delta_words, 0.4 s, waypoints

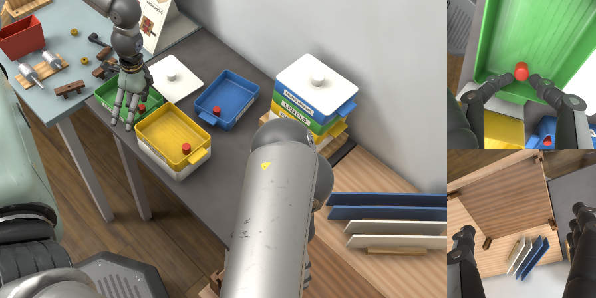R 116 725 275, 0 100 0, -47 0 88, 126, tips 0 -75 145, 23 74 147, 0 74 147, -23 74 147. L -217 969 787, 0 100 -1, 40 1 92, 21, tips 0 20 145, 23 -101 130, 0 -19 147, -23 -101 130. Base. Camera 1028, 2 84 55, 100 -2 0

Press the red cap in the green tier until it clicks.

R right 0 tipaway 0 L down 4 open 9t500505500i500499498m500496500r500500500 B500500500
